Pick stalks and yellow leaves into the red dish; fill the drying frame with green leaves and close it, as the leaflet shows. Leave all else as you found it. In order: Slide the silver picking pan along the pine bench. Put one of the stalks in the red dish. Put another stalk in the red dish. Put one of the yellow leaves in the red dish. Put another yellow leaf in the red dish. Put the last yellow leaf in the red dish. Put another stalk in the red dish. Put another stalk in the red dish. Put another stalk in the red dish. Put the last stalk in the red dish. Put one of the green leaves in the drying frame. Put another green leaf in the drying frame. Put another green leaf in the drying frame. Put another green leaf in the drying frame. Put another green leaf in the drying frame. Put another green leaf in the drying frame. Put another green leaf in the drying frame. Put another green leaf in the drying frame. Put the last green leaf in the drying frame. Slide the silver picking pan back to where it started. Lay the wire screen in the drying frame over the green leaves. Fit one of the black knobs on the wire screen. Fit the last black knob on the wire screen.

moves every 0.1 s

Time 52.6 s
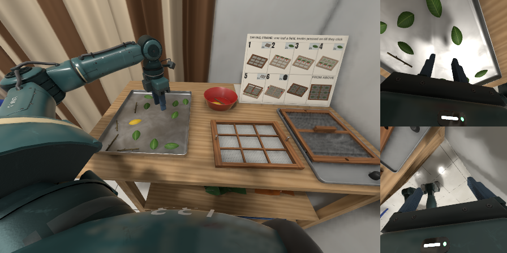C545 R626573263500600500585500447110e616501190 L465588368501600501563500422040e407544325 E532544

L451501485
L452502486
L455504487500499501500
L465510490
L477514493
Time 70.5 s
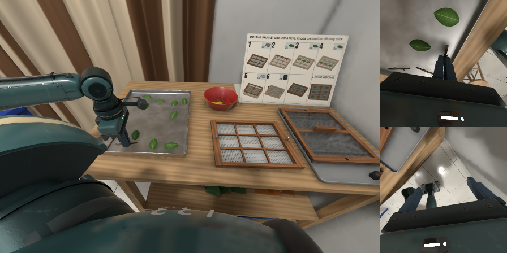C545 R626573263500600500585500447110e616501190 L445593326500600501511501401004e379534288 E532544

L526470523502500499500
L536481532502500499500
L540493536503500499500
L542500537503500498500
L542501537504500498500
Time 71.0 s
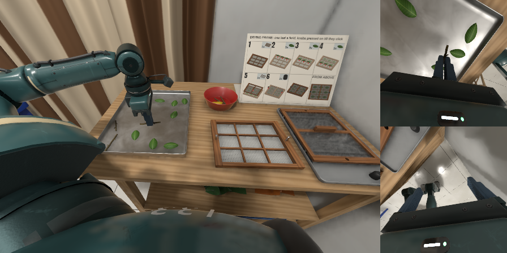C545 R626573263501600500585500447110e616501190 L465587343503600505512504401004e392540311 E532544

L542501537504500498500e535508537
L542500537504500498500
L542500538505500498500
L542501538505500498500
L542500538505500497500
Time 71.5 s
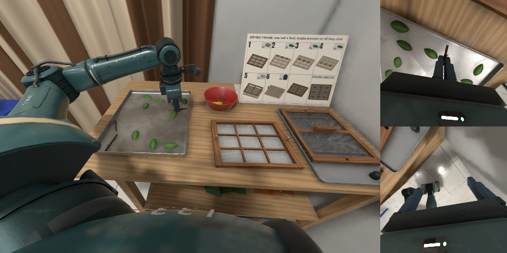C545 R626573263501600500585500447110e616501190 L488587363506599511512511401004e413545329 E532544

L541500538505500497500
L542500538505500498500
L542500538504500498500
L542500538504500498500e546498512
L542500539505500498500e547495509
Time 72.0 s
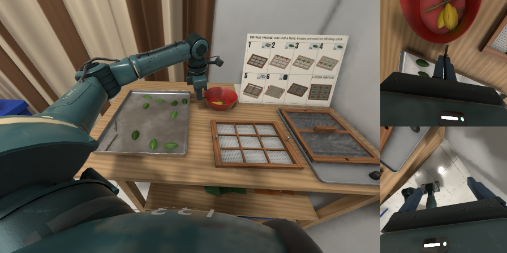C545 R626573263501600500585500447110e616501190 L509587381510598516513515402004e437546338 E532544

L542500539505500498500e550495506
L541501538504500498500e553496502
L538509536504500498500e554499498
L533519532504500498500e551502494
L521527521504500499500
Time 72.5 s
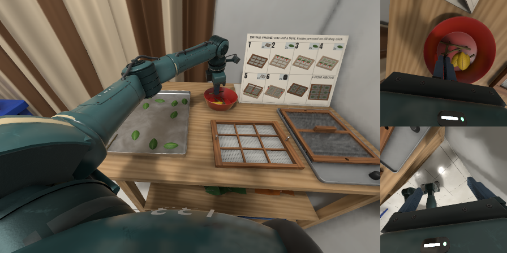C545 R626573263501600500585500447110e616501190 L531592401513597522513520403004e466545338 E532544

L509528511503500499516
L502518505
L500506502501500500500
hold
hold
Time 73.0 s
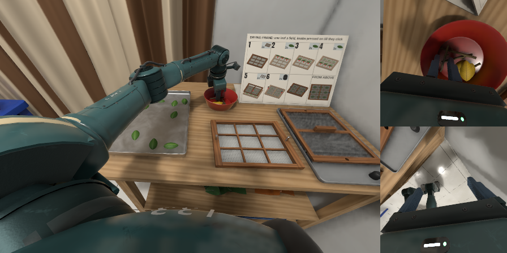C545 R626573263500600500585500447110e616501190 L532598402513596524513522403020e471548337 E532544

hold
L498487500500499500500
L494474497499496499500
L480472489497491498500
L464481482496487498514
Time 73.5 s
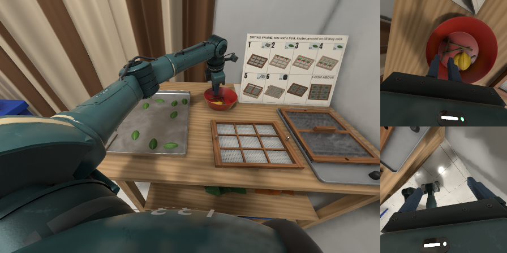C545 R626573263500600500585500447110e616501190 L526589399513596523522520405020e465545339 E532544

L455491478495484498500e444501504
L453497476494481498500e445502499
L452501475494478497500e448503496
L451502475493477497500
L451501475493475498500
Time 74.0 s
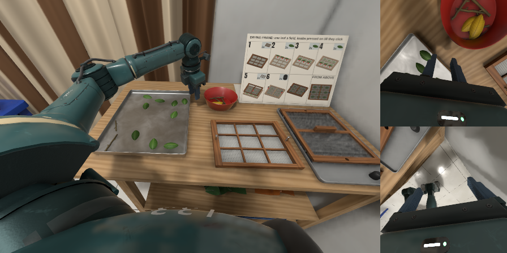C545 R626573263500600500585500447110e616501190 L501587387510598518558509419034e435546338 E532544

L452501474493474498500
L452501474493473498500
L451501475493472498500
L452501476493473499500
L452501475493472499500
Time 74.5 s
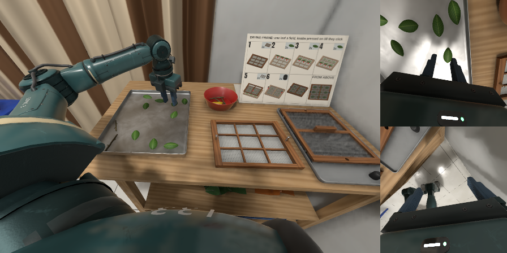C545 R626573263500600500585500447110e616501190 L475588373506599511590499456034e412546328 E532544

L452500475494472499500
L452500475494473500500
L451501475495474501500
L452501475495475501500
L453500475495477501500
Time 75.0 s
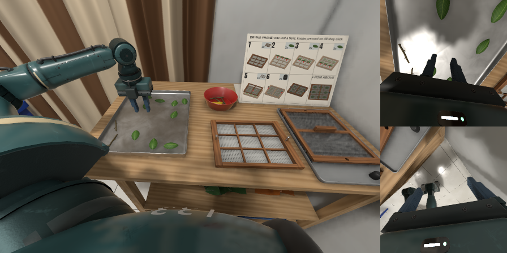C545 R626573263500600500585500447110e616501190 L452588361503600505600497500034e392541311 E532544

L452500476496478501500
L453501476497481501500e475486459
L456504477497483501500
L467510483498488501500
L479515489498493501500
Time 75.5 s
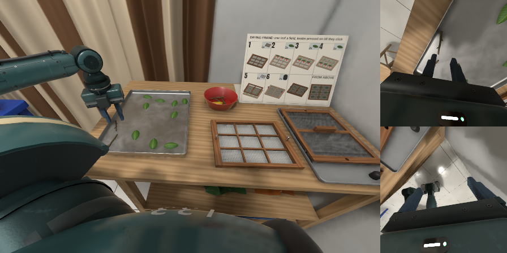C545 R626573263500600500585500447110e616501190 L428591349500600500594500533034e381533291 E532544

L490511495499496500500
hold
L500500500
hold
L499502501500500501488
L498510501
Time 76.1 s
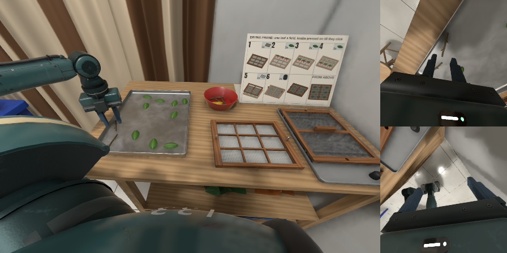C545 R626573263500600500585500447110e616501190 L426593349499600500593501536029e380532289 E532544

L497518500
L498520500
L499517500
L500510500
hold
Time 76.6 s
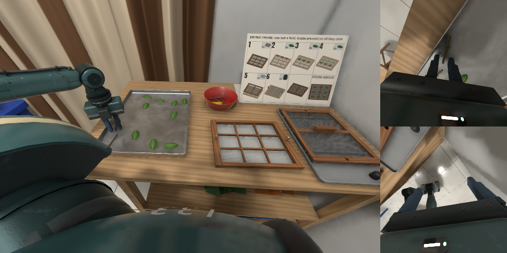C545 R626573263500600500585500447110e616501190 L425601349499600500593501536022e380532290 E532544

hold
L500501500500499500478
hold
L499501500500500500500
hold
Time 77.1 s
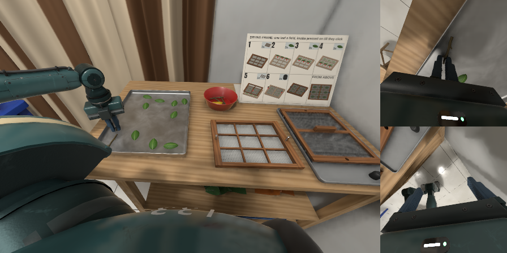C545 R626573263500600500585500447110e616501190 L425601349500600500593500536009e380532290 E532544

hold
hold
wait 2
L502486501
L507471503500499500500
L521467509501498499500
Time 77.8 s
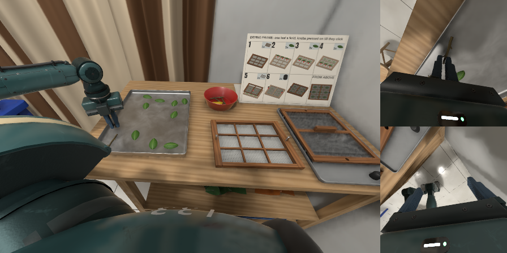C545 R626573263500600500585500447110e616501190 L426595349500600500593500537009e380532290 E532544

L536472516502498499500
L546482521502498499500
L550492523502498498500
L552498523503497498500
L553500523503497498500
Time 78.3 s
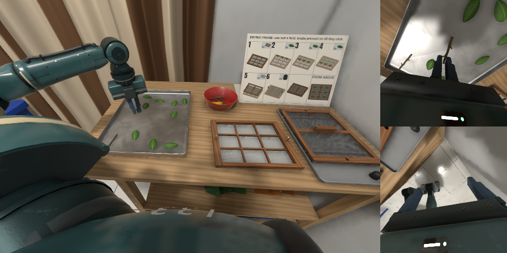C545 R626573263501600500585500447110e616501190 L450587360503600504591496541009e391540310 E532544

L552500523504496498500e533511537
L552500523504496498500e538509535
L553499523504497498500
L552501523503497497500
L552500524504496497500
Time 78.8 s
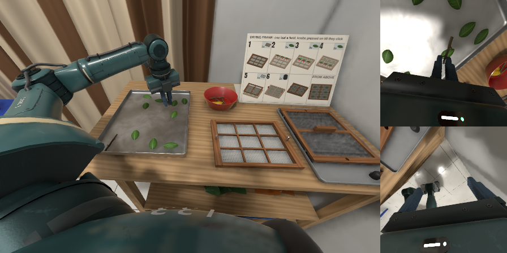C545 R626573263501600500585500447110e616501190 L476586371505599509588491546009e412546328 E532544

L552500524504496497500
L552500523504496497500
L551500523504496497500
L552500524504496497500e547498512
L552500524504497497500
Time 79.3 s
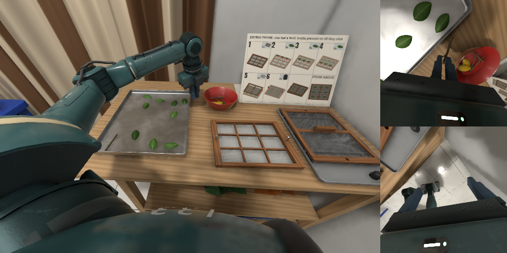C545 R626573263501600500585500447110e616501190 L504586383510598515584484552009e438548338 E532544

L551501524503497497500
L551503524503497497500
L549509523503498498500
L545515521503498498500
L531523515
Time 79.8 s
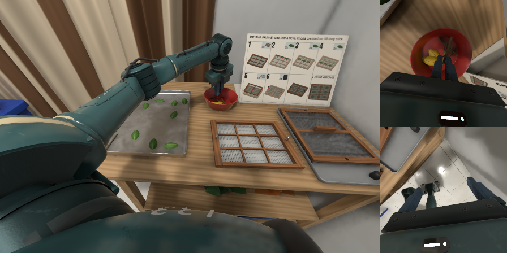C545 R626573263501600500585500447110e616501190 L534590396513597520580478556009e469546338 E532544

L516526509502499499516
L505518504
L500507502
hold
hold
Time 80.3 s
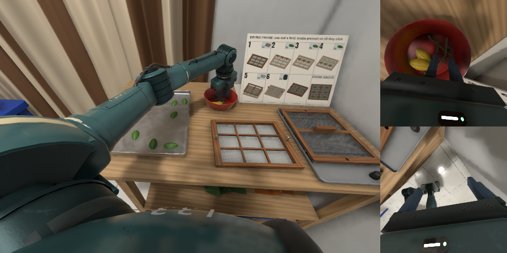C545 R626573263500600500585500447110e616501190 L538597398514597522579476556025e475549336 E532544

hold
L497487498
L491474495500502501500
L476475487500504501500e463491510
L462486477499506502509
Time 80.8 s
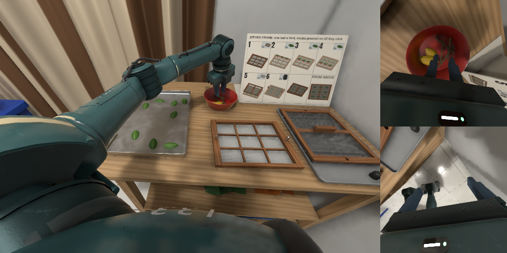C545 R626573263500600500585500447110e616501190 L533589395513597522581477554025e467546338 E532544

L453494472498507503500
L452498470497508503500
L450501469497509504500
L450501469497510504500
L450501470497511504500
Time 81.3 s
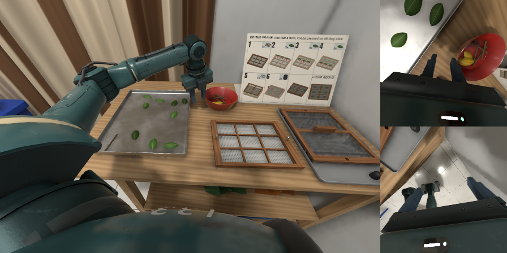C545 R626573263500600500585500447110e616501190 L505587378511598517590483539034e436548337 E532544

L451501470497512504500
L450501470496512504500e452494482
L450501470496512504500
L450501470496512504500
L451501470496513504500
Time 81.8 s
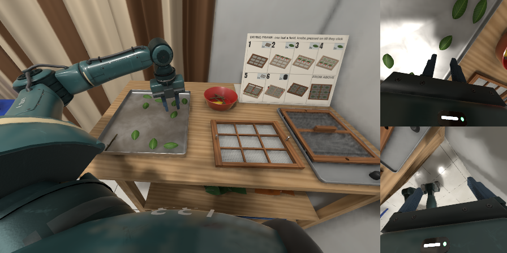C545 R626573263500600500585500447110e616501190 L478587363506599511598492519034e410546327 E532544

L451500470496513504500
L451500470496512503500
L451500471497511502500
L451500471497511502500
L451500471496510503500
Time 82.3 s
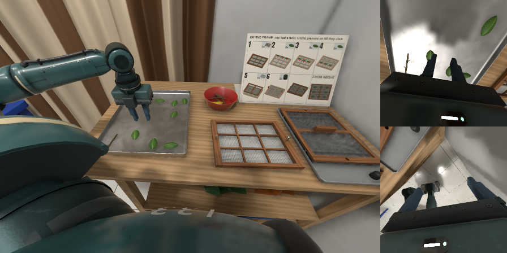C545 R626573263500600500585500447110e616501190 L452587347503600505600497497034e389539306 E532544

L451501471497509502500
L452502471497509502500e476482447
L454504471497508502500e482487449
L464509478498505501500
L474514485499503500500
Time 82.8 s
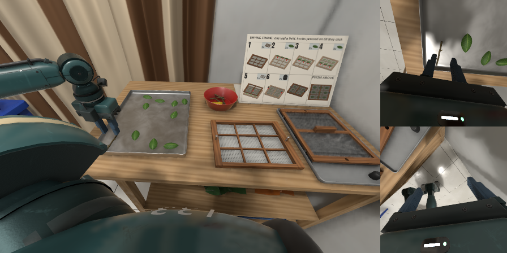C545 R626573263500600500585500447110e616501190 L430590334500600501599500485034e377531280 E532544

L487511492499502501500
hold
L499501500
hold
L500501500500500500488
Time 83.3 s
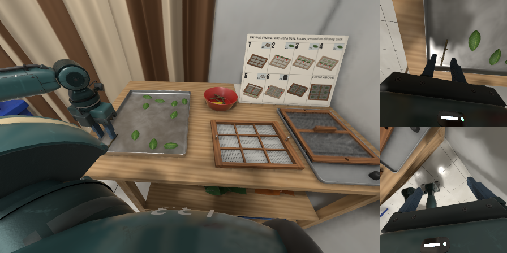C545 R626573263500600500585500447110e616501190 L427593332500600500599500483034e377529276 E532544

L500508501
L500518500
L499521500
L499517500
L500510500
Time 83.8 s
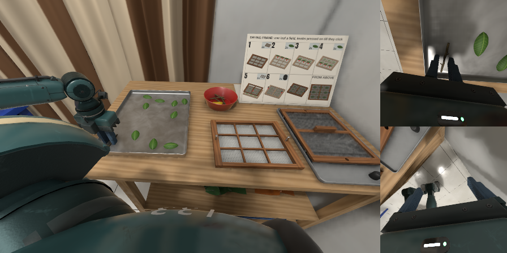C545 R626573263500600500585500447110e616501190 L426601332500600500598500483022e377529278 E532544

hold
hold
L500501500500500500478
hold
hold
hold
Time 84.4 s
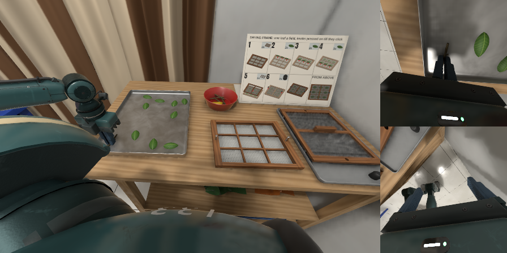C545 R626573263500600500585500447110e616501190 L427601332499600500599501483005e377529278 E532544

hold
hold
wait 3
L501486501
L503471503500502499500
L511461508501504499500
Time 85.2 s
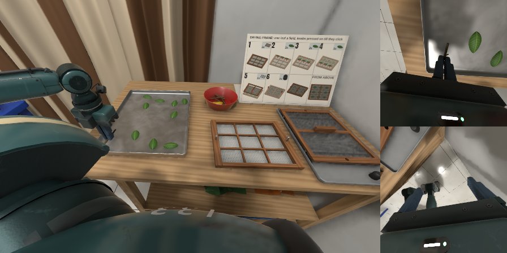C545 R626573263500600500585500447110e616501190 L428593333500600500598500481004e377529277 E532544

L520460514501506500500e504509522
L533472522501507500500e509514540
L541487527502508499500e516516550
L546497530502508499500
L547500531502509499500
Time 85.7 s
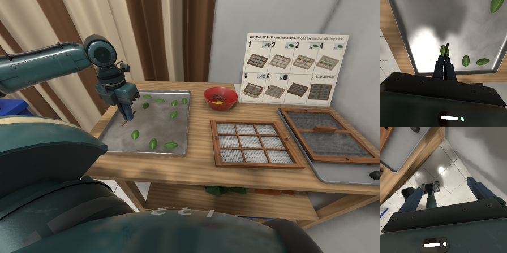C545 R626573263501600500585500447110e616501190 L447583346502600503595499468004e384535298 E532544

L547501531503510499500
L546500531503510499500
L546500530503510499500
L546500530503511499500e540510537
L546500530504511500500e540506532
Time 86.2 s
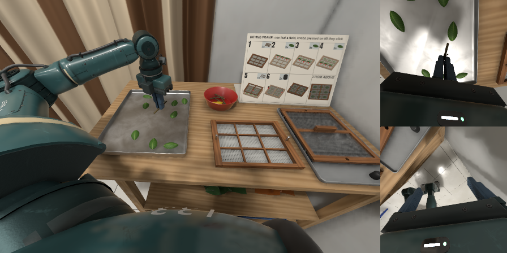C545 R626573263501600500585500447110e616501190 L473583362504600506586500450004e403544322 E532544

L546500531504511500500
L546501531504511499500
L546500532504511499500
L546500531504510499500
L546500531504510500500
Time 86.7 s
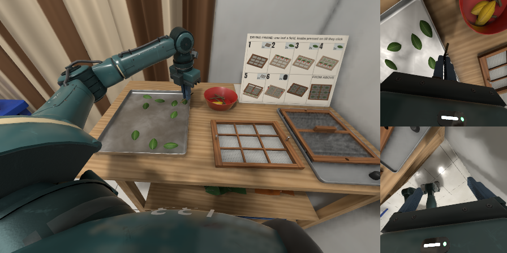C545 R626573263501600500585500447110e616501190 L495583377506599511576502435004e428547335 E532544

L546499531504510500500
L546500531504510500500
L546500532504509500500
L543503531504508500500e556489502
L539514528503507500500
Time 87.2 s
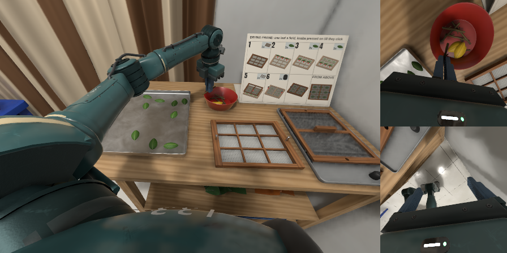C545 R626573263501600500585500447110e616501190 L522584394508599514563506422004e458544340 E532544

L531526523503506499500
L518533515503504499500
L507531508503503500516
L501518503
L500506501
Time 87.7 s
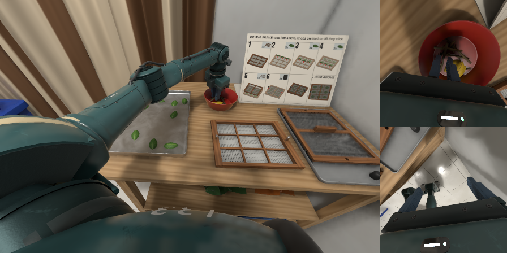C545 R626573263501600500585500447110e616501190 L529598399509598517558508419020e471548337 E532544

hold
hold
L499500500
hold
hold
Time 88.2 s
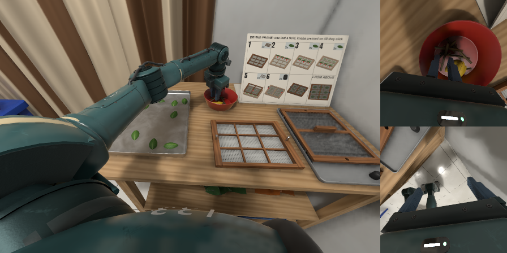C545 R626573263500600500585500447110e616501190 L529598399509598517558509419020e471548337 E532544

hold
hold
hold
hold
hold
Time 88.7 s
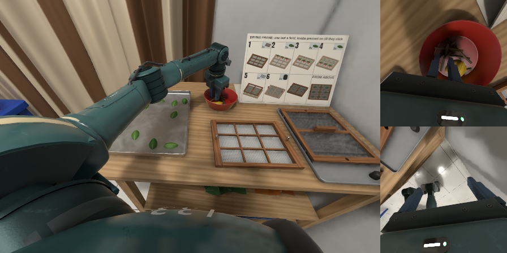C545 R626573263500600500585500447110e616501190 L529598399509598517558509419020e471548337 E532544

hold
hold
hold
hold
hold
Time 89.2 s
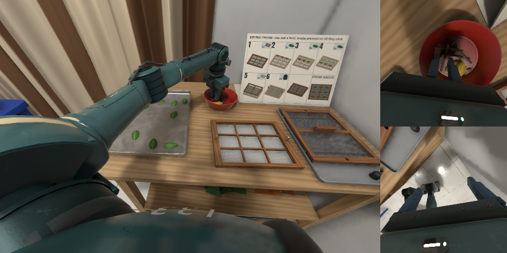C545 R626573263500600500585500447110e616501190 L529598399509598517558509419020e471548337 E532544

hold
hold
hold
hold
hold
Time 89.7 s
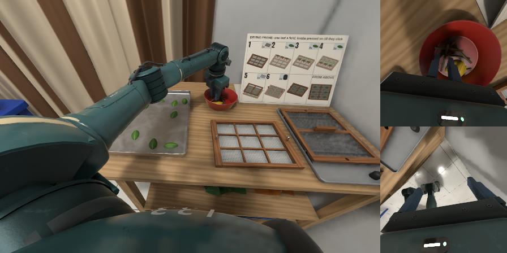C545 R626573263500600500585500447110e616501190 L529598399509598517558509419020e471548337 E532544

hold
hold
L499486500499499500500
L494474499498497500500
L477474497497493500500
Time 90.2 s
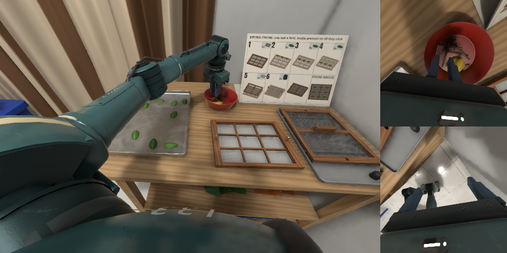C545 R626573263500600500585500447110e616501190 L527591399508598515561507421020e470545338 E532544

L459484495496488500520
L448494495494484500500e452500505
L446499494493482501500
L445500493493481502500
L446501493493482502500
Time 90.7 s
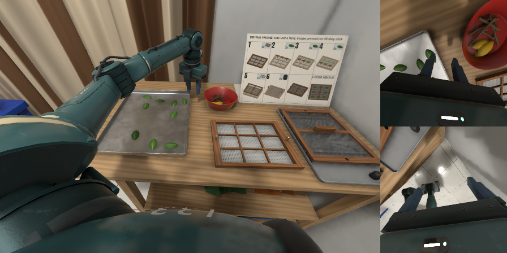C545 R626573263500600500585500447110e616501190 L502588396504600508580502440040e447546339 E532544

L447502494493483502500
L450503494494485502500
L463510495496489502500
L477516497498493501500
L490512498499497501500
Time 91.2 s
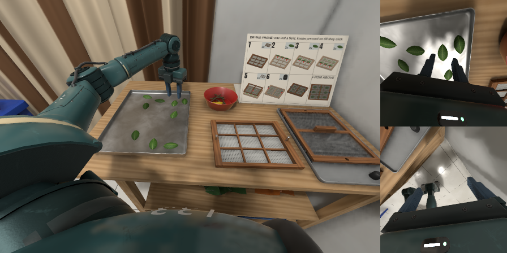C545 R626573263500600500585500447110e616501190 L479592393500600500592500462040e432548337 E532544

L496504500
hold
hold
L502513500500501500497
L502523499
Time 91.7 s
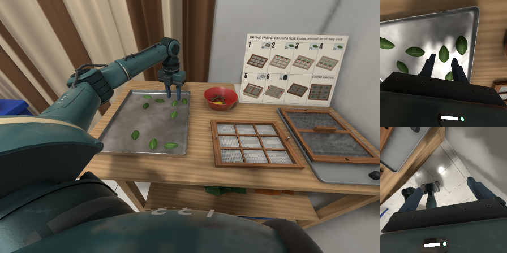C545 R626573263500600500585500447110e616501190 L479594394500600500592500461039e431549336 E532544

L501522499
L500512500
L500507500
L500505500
hold
hold
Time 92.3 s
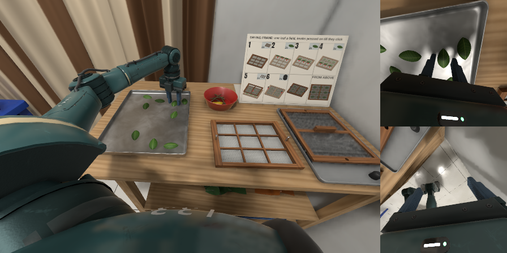C545 R626573263500600500585500447110e616501190 L480601393500600500592500461037e431552336 E532544

L500503500
L500503500500500500491
hold
hold
hold
hold
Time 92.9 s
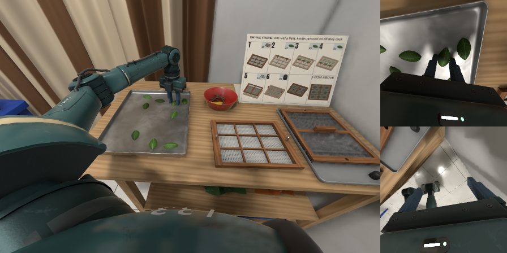C545 R626573263500600500585500447110e616501190 L480601393500600500592500461029e431552336 E532544

L500500500499500500497
L500497500499500500496
L500498500500500500500
L500499500500500500503
L500499500
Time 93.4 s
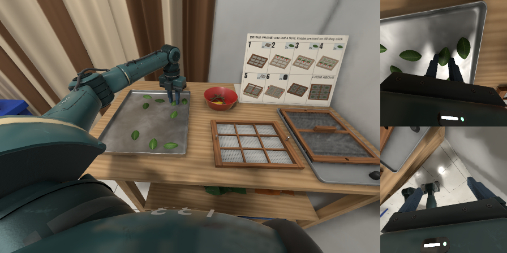C545 R626573263500600500585500447110e616501190 L479600393500600500592500461025e431552336 E532544

hold
hold
hold
L500500502501514500512
L501500503501525500500e501496501
L501503502500518500500
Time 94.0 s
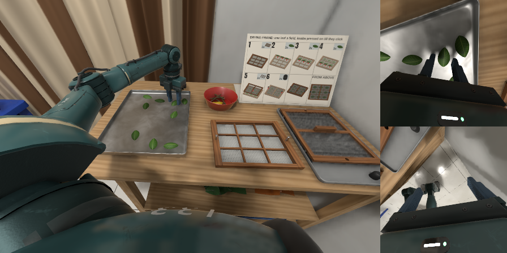C545 R626573263500600500585500447110e616501190 L480600394500600500583500444040e432551336 E532544

L500505501
L500505500
L500502500500500500488
hold
hold
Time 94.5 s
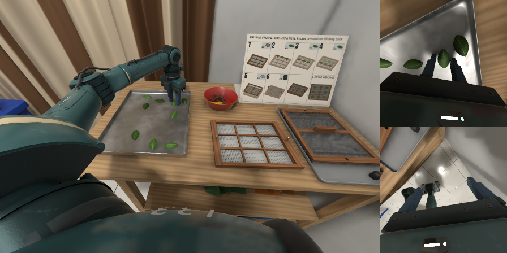C545 R626573263500600500585500447110e616501190 L480601394500600500580500440030e432551336 E532544

hold
hold
L500499500
L500496500
L500495500
hold
